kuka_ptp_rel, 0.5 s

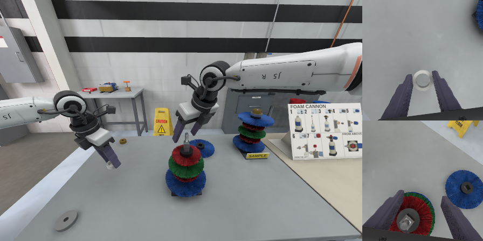R joints 125 13 -113 81 -64 58 22, 566 32 210, 35 30 -89, 64 -77 -1, 78. L joints 121 61 -116 103 -79 77 15, 493 310 117, 19 -8 -98, -40 -92 0, 41. Torso joints 227. Base. Camera 161 9 469, 90 8 -43, 9 -100 0

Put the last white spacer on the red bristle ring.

R: PTP_REL {A1 -15.52, A2 -2.72, A3 3.47, A4 -20.01, A5 -0.98, A6 -6.66, A7 -21.50}
L: PTP_REL {A1 5.19, A2 -14.96, A3 5.64, A4 -6.19, A5 8.75, A6 5.98, A7 8.59}
L: GRIP(1.4)
